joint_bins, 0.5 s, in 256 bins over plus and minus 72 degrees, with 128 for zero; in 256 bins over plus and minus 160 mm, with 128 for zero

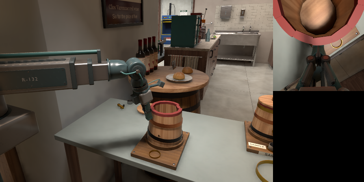R joints 50 89 36 36 4 -74 -15, 438 -443 164, 21 -15 -97, -58 -81 0, 0. Torso joints 702. Base. Camera -225 -718 557, 84 42 -36, 44 -90 -2

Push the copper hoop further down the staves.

128 126 128 128 128 130 128 0 128 128 128 128
